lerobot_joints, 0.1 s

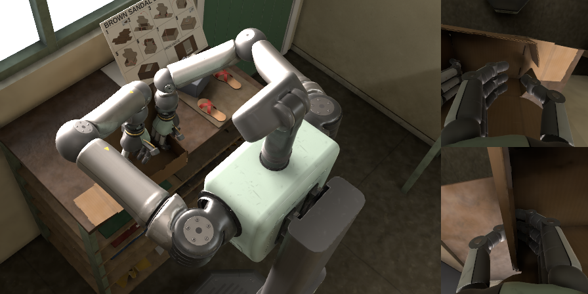R joints 86 25 -110 87 -68 -3 69, 542 -136 873, 1 0 -100, 11 99 0, 4, tips 0 -13 145, 23 8 145, 0 9 145, -23 9 146. L joints 101 10 -114 93 -71 9 82, 510 38 968, 0 7 -100, 1 100 7, 22, tips 0 21 145, 23 -19 147, 0 -19 147, -23 -19 147. Torso joints 811. Base. Camera -224 608 2348, 34 -47 -81, -74 -67 8
{"right_j1.pos": 85.9, "right_j2.pos": 25.0, "right_j3.pos": -110.0, "right_j4.pos": 87.4, "right_j5.pos": -68.1, "right_j6.pos": -3.4, "right_j7.pos": 68.8, "right_grip.pos": 3, "right_thumb_x.pos": 0.0, "right_thumb_y.pos": -12.5, "right_thumb_z.pos": 144.6, "right_index_x.pos": 23.0, "right_index_y.pos": 8.5, "right_index_z.pos": 145.2, "right_middle_x.pos": 0.0, "right_middle_y.pos": 8.8, "right_middle_z.pos": 144.7, "right_ring_x.pos": -23.0, "right_ring_y.pos": 9.4, "right_ring_z.pos": 145.6, "left_j1.pos": 101.1, "left_j2.pos": 9.8, "left_j3.pos": -114.0, "left_j4.pos": 93.3, "left_j5.pos": -71.4, "left_j6.pos": 9.0, "left_j7.pos": 81.9, "left_grip.pos": 18, "left_thumb_x.pos": 0.0, "left_thumb_y.pos": 20.7, "left_thumb_z.pos": 144.9, "left_index_x.pos": 23.0, "left_index_y.pos": -18.9, "left_index_z.pos": 146.6, "left_middle_x.pos": 0.0, "left_middle_y.pos": -19.3, "left_middle_z.pos": 146.8, "left_ring_x.pos": -23.0, "left_ring_y.pos": -19.1, "left_ring_z.pos": 146.5, "t1.pos": 810.9, "forward.pos": 0.0, "left.pos": 0.0, "turn_left.pos": 0.0}

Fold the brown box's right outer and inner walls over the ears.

{"right_j1.pos": 86.0, "right_j2.pos": 24.9, "right_j3.pos": -110.1, "right_j4.pos": 87.4, "right_j5.pos": -68.0, "right_j6.pos": -3.3, "right_j7.pos": 68.4, "right_grip.pos": 0, "right_thumb_x.pos": 0.0, "right_thumb_y.pos": 5.0, "right_thumb_z.pos": 136.3, "right_index_x.pos": 23.0, "right_index_y.pos": 0.1, "right_index_z.pos": 141.5, "right_middle_x.pos": 0.0, "right_middle_y.pos": -3.6, "right_middle_z.pos": 139.0, "right_ring_x.pos": -23.0, "right_ring_y.pos": -1.4, "right_ring_z.pos": 140.9, "left_j1.pos": 100.7, "left_j2.pos": 9.7, "left_j3.pos": -114.2, "left_j4.pos": 93.2, "left_j5.pos": -71.2, "left_j6.pos": 8.6, "left_j7.pos": 81.9, "left_grip.pos": 18, "left_thumb_x.pos": 0.0, "left_thumb_y.pos": 20.6, "left_thumb_z.pos": 145.0, "left_index_x.pos": 23.0, "left_index_y.pos": -19.1, "left_index_z.pos": 146.6, "left_middle_x.pos": 0.0, "left_middle_y.pos": -19.4, "left_middle_z.pos": 146.3, "left_ring_x.pos": -23.0, "left_ring_y.pos": -19.4, "left_ring_z.pos": 146.6, "t1.pos": 810.8, "forward.pos": 0.0, "left.pos": 0.1, "turn_left.pos": 0.0}
